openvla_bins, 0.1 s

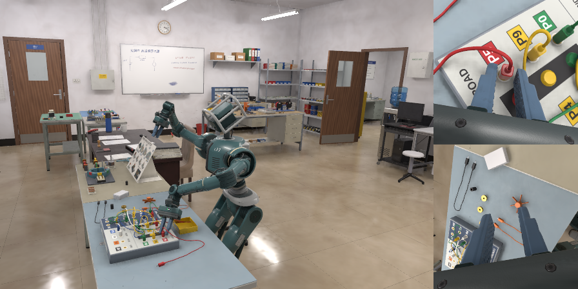R -402 -59 2125, -41 91 2, 48 20 86, 30. L -255 423 1563, -23 88 -41, -94 -10 32, 21. Base. Camera 846, 2 -97 -23

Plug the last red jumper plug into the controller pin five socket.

128 128 128 128 128 128 69 129 125 129 128 128 128 62 128 128 128
